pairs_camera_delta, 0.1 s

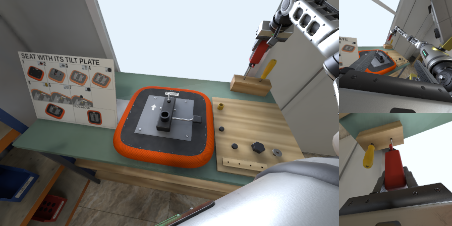R 425 -303 614, 12 21 97, -96 -20 17, 42. L -346 33 105, 83 -37 40, 55 51 -66, 110. Base. Head -21 50. Camera 518, 0 -64 -77

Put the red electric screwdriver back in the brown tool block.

R: position x=+0 y=+0 z=-1 rotation rx=+0.0 ry=-0.1 rz=-0.1 grip=-40 | L: position x=+0 y=+0 z=+0 | base forward=+0 left=+0 turn_left=+0.0
